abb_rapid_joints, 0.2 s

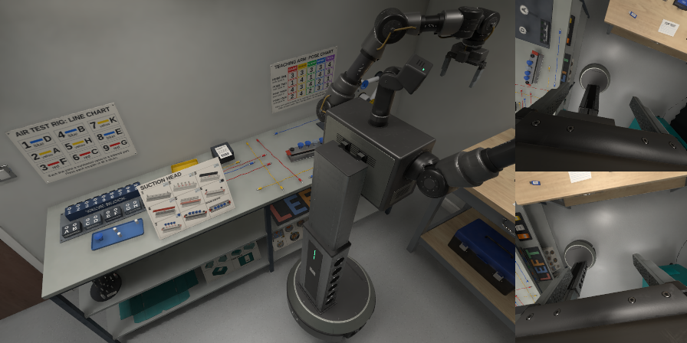R joints -12 147 17 91 -84 55 110, 421 -476 599, 0 0 -100, 0 -100 0, 110. L joints 162 -12 -139 74 -30 84 -168, 460 -10 665, 0 0 -100, 0 -100 0, 110. Torso joints 888. Base. Camera -732 -555 1248, 33 64 -69, 86 -51 -7
T_ROB_R: MoveAbsJ [-11.9,146.7,17.1,91.5,-83.9,54.8,110.1], vmax, fine, tool0;
T_ROB_R: g_MoveTo 110.0;
T_ROB_L: MoveAbsJ [161.7,-12.0,-139.5,73.7,-30.3,84.0,-168.3], vmax, fine, tool0;
T_ROB_L: g_MoveTo 110.0;
Set_torso [888.3];
Set_base [0.0,0.0,0.0];

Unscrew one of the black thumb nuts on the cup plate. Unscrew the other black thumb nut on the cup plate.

T_ROB_R: MoveAbsJ [-11.3,146.5,17.2,92.0,-84.0,54.6,110.3], vmax, fine, tool0;
T_ROB_L: MoveAbsJ [162.2,-11.8,-139.1,74.2,-30.5,83.8,-168.1], vmax, fine, tool0;
Set_base [39.7,0.0,0.0];
